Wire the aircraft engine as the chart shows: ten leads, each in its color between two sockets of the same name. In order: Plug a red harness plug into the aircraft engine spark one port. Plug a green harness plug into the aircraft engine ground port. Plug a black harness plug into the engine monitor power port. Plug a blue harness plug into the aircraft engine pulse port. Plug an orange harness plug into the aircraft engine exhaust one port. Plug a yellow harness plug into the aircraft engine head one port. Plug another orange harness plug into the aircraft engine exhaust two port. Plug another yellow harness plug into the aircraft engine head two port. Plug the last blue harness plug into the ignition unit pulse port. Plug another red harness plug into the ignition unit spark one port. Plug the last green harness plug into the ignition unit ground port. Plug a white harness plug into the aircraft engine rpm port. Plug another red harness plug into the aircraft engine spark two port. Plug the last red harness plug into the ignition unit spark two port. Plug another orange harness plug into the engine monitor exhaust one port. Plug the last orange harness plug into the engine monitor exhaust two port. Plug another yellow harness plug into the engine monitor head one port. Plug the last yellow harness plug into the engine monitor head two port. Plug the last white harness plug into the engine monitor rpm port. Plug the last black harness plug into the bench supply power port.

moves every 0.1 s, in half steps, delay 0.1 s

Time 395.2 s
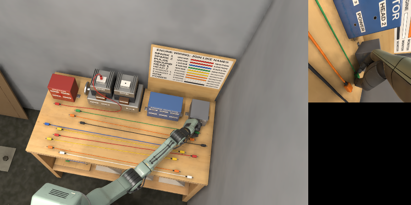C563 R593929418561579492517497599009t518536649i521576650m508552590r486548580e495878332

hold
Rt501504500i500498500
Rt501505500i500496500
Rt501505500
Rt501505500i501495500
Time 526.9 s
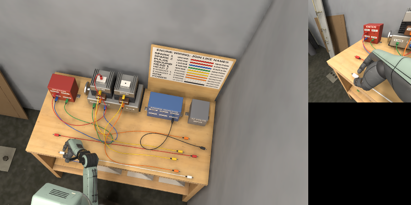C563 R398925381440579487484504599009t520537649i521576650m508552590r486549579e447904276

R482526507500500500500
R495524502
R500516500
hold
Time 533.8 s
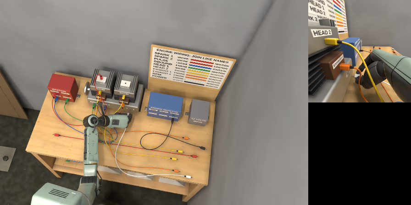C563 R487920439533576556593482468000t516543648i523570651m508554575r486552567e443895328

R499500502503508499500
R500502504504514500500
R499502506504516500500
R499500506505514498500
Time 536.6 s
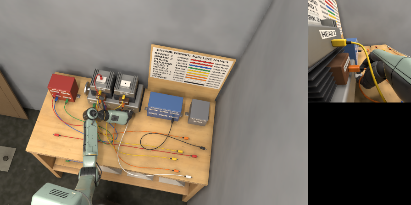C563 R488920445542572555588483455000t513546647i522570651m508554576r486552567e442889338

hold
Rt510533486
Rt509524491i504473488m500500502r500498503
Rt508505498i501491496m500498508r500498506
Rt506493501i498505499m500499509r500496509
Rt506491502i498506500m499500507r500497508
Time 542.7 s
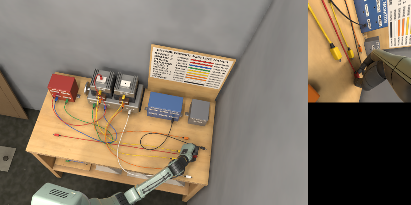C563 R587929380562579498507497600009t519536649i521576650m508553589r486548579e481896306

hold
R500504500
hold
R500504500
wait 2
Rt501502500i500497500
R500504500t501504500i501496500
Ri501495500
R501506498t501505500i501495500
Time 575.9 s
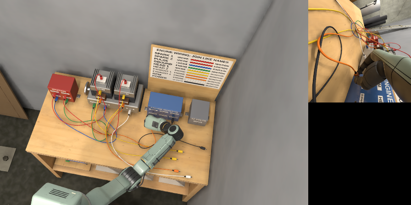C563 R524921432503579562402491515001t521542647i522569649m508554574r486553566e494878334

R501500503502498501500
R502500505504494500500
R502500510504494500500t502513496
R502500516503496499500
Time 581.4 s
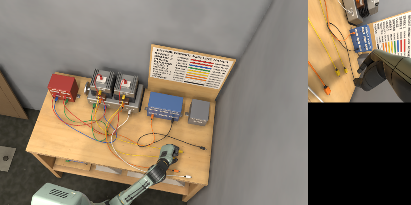C563 R556906366561579502502495600009t520537648i521576651m508553589r487549579e461903294

R514574454496522498500
R507558475496512498500
R501542492
R500522500
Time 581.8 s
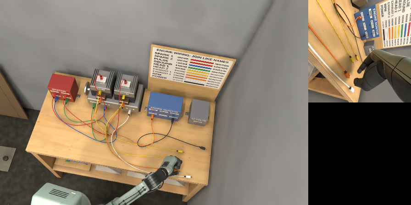C563 R559920357561579492517497598009t520537648i521576651m508553589r487549579e454904289

R500508500500500500500
hold
hold
R499512502500496500500
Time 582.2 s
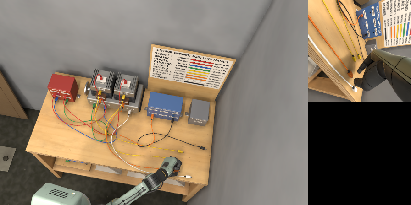C563 R559922357561579492517497598009t520537648i521576651m508553589r487549579e454904289

R498524504499492502500
R497526503
R497524501500496500500
R500520500
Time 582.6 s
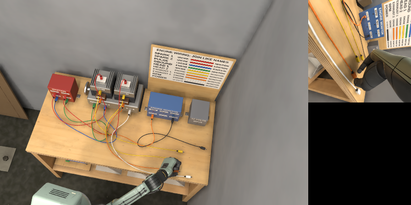C563 R559927358561579494513498599009t520537648i521576651m508553589r487549579e453905289

R500516500
R500510500
hold
hold
Rt500502501i500495500
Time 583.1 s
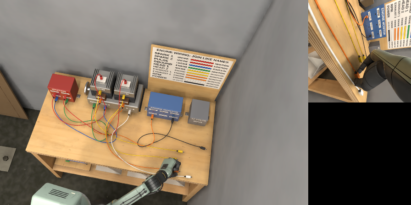C563 R559929358561579494513497599009t519537648i521576650m508553589r487549579e453905288

R500504500t500504501i500494500
Rt501505500i501493499
Rt501506499i501492499
Rt501506500i501493500
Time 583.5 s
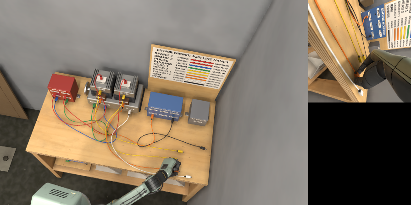C563 R559929358561579495513497599003t519540649i521571651m508553589r487549579e453905288

Rt501507498i501492497
Rt503520493i504480492m500500497r500500497
Rt504532486i506468484m500499496
Rt504534484i507464482m500500496r500500496
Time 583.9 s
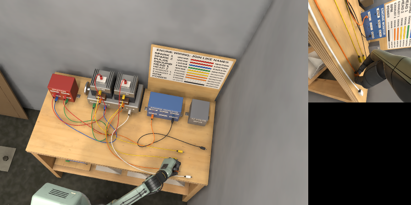C563 R559929358561579495513497599000t519544648i522570651m508553587r487549577e453905288

Rt505534484i507463481m500500496r500500497
Rt506533485m500500496r500500497
Ri507464482m500500496r500500497
Rm500500496r500501497
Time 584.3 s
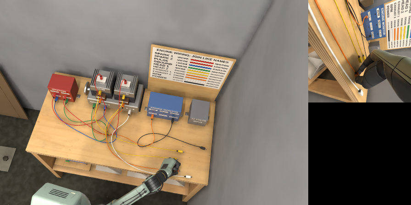C563 R559929358561579495513497599000t518544648i521570651m508553582r487549573e453905288

Rm500500496r500501497
R500492500
R501470498497496501500m500501497r500501497
R499440502498484499500t507531487i507466484
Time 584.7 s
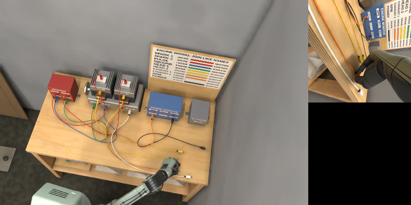C563 R559926358561579495511498599000t518544648i522570651m508553577r487550570e454904289

R496416509498466499500t506525490i505471487m500501498r500501498
R492412523496452498500t507529488i506468485r500502499
R490422544494444498500t507532486i507465483r500501499
R485442561496440498500t507534485i507463482
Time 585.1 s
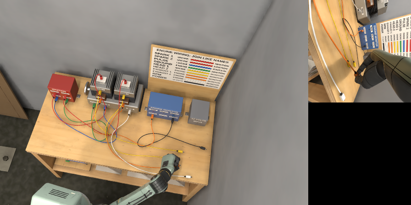C563 R557908364562578514478500598000t518544648i522570651m508554576r487552567e465903294

R481462575496438498500
R478476582496438498500
R473486587496438500500i507464482
R471496588496438500500
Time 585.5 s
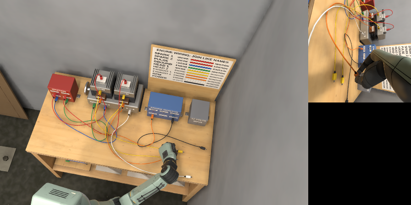C563 R551902383551577538436504577000t518544648i521569651m508554575r487552567e480897304

R469508587496438498500
R464522587496438498500
R461538585496440498500
R462548582498448499500
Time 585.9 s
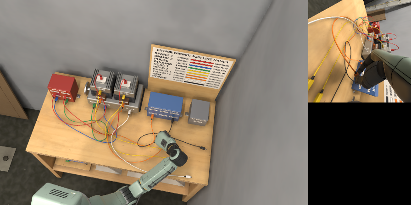C563 R543907403530578555408508539000t518544648i522570651m508554575r487552567e491889316

R468552578498460499500
R476552575498468499500
R490544568498482499500
R502532562500494500500
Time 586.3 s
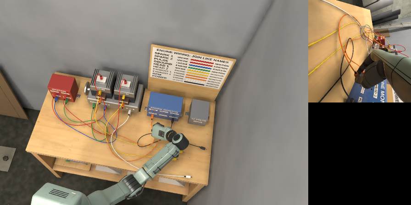C563 R537919419516579559402508516000t518544648i522570651m508554575r487552567e495881328

R506516546
R506504531
R506500522
R503500519t508531487i506466484
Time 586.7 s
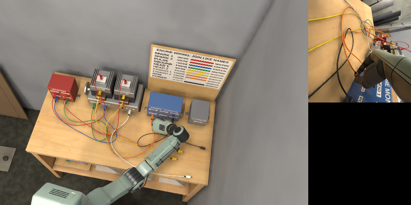C563 R538921428516579559402508515000t518544648i522570651m508554575r487552567e498876334

R503498512t507524491i504473488m500500499r500501499
R501500503t507517494i503480492
Rt505515495i501482493
hold
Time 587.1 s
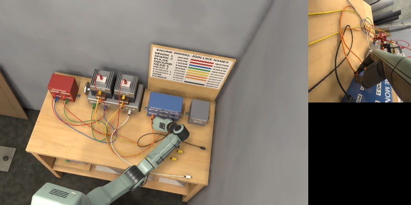C563 R539921429516579559402508516000t521542648i522569651m508554575r487553566e498875335

Rt504517495m500500501r500499501
R499500502500498500500
R502500505503496499500
R505498509507494499500
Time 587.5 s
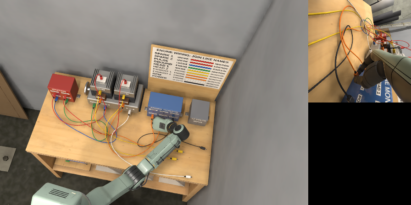C563 R539921430515578560401509514001t522542649i521569650m508554575r487552567e499874335

R505498513506494501500
R505500518503496499500
R503500519t502518494i503483494
R503500514
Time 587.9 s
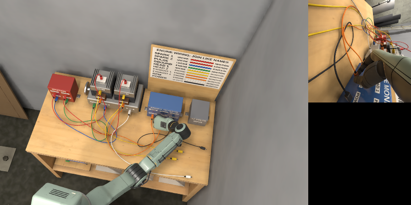C563 R540921433514576563401509511001t522542649i521569650m508554575r487552567e501871338

R501498507
Rt502519493i503481493
Rt502523492i504478491
Rt503526490i505474489
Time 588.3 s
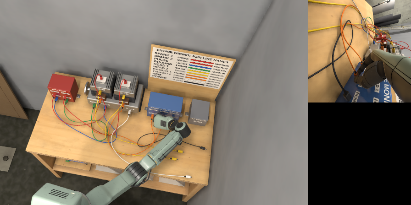C563 R540921434514577563401509511000t521542649i522569651m508554575r487552567e501870338

Rt503529488i505471487
Rt504533486i507468485
Rt504536484i507465482
R502500505503500499500
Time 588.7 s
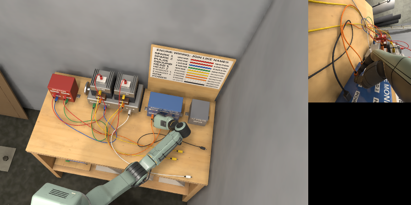C563 R540921434514577563401509511000t521543649i522569650m508554575r487552567e501870338

R502502510507502499500
R503502512
R504500515
R505500519
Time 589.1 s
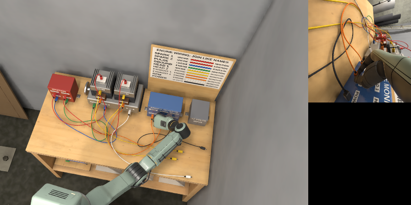C563 R540921435514575565401508512000t521543649i522569650m508554575r487552567e501870338

R505502519
R504500515
hold
R503500508
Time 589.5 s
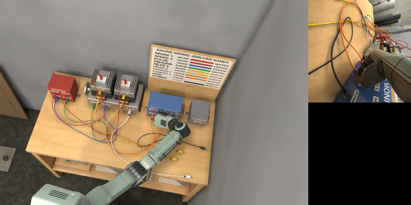C563 R540921436514575565401508512000t522543649i522569650m508554575r487552567e502869339

R503500499
R502500496
hold
hold
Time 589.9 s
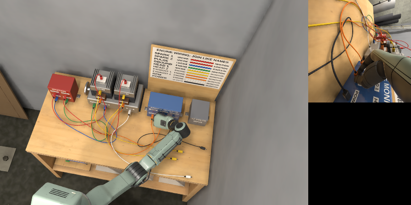C563 R540921436515575565401509512000t521543649i522569650m508554575r487552567e501870338

Rt502524491i504476490
Rt500506498i501494498
Rt500499500i499500500
Ri499500500
Rt500499500i499500500
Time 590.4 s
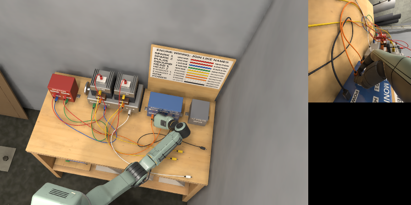C563 R540921436515575565401509512002t521541649i522571651m508554575r487552567e501870338

Ri500500499
Rt500496500i499502499
Rt500494500i499505499m500499505r500498504
Rt499496500i499505499r500499506
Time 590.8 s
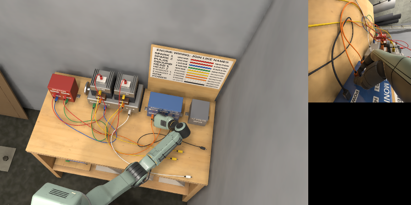C563 R540921436515574565401509512007t521537649i521574650m508554577r487551568e501870338

Ri499502500m500499509r500499506
Rm499500505r500499507
Rm499501505r500499506
R498496495i500499500m500500503r500499504
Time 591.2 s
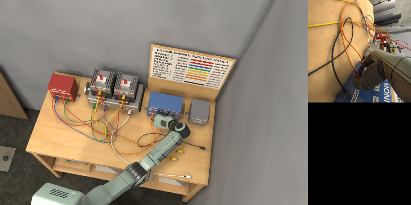C563 R540921436515574565401509512010t520536649i521577650m508553585r487549577e501870338

R495484481t499501500m500500503r500499502
R494470465500502500500m500500502
R496456455500506500500m500500502
R496448448501512503500m500500502
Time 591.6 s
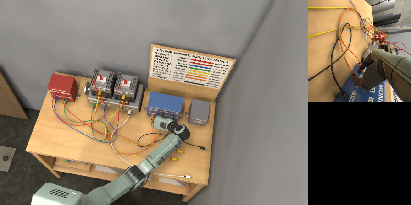C563 R539914428516574565401509515009t519537649i521576650m508553588r487548579e498876333

R505440452501524503500
R519434462501538503500
R527432468502548505500
R532440466502556505500
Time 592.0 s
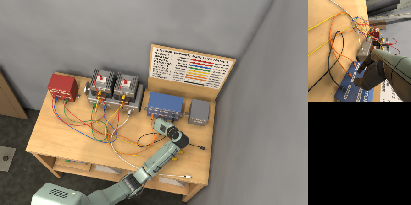C563 R543900419531574559409506541009t519537649i521576650m508553590r487548579e494884325

R533454464502560505500
R534468462504560506500
R535484460505560504500
R534500458503560503500
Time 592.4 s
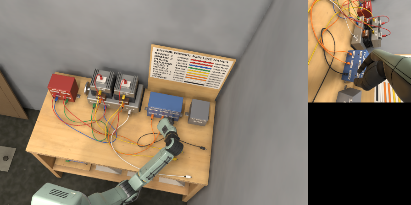C563 R552893409552575541437502577009t519537649i521576650m508553590r487548579e488890318

R532516455503558503500
R534534452503558503500
R536550448501560503500
R534566447501560503500
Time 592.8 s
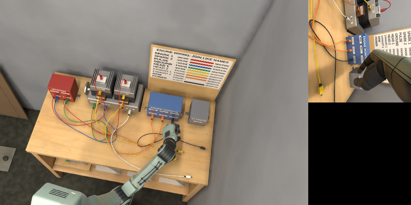C563 R560900397561577516477498597009t519537649i521576650m508553590r487548579e479896312

R530576450501556503500
R525582458501544503500
R517576470500530500500
R509560484500516500500
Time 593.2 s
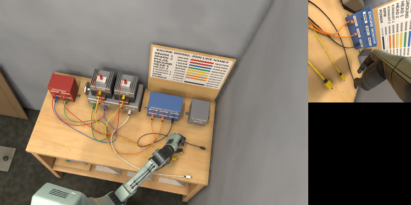C563 R566916387561579495511497599009t519537649i521576650m508553590r487548579e471899306

R502540494
R500520500
hold
hold
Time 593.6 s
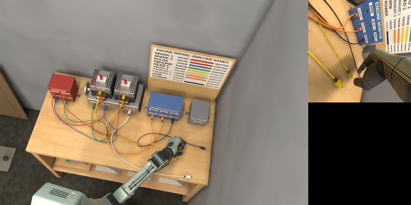C563 R566922387561579494513497599009t519537649i521576650m508553590r487548579e470900305

R499514502498502499500
R497526503498504499500
R497528503
R499524502
